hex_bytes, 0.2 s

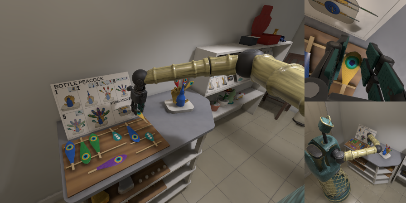R -69 511 698, -10 98 17, 78 -3 62, 33. Base. Camera 1376, 2 54 84, 100 -4 0

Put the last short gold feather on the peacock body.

8759BC6CD7B0AD06F5C84800800800
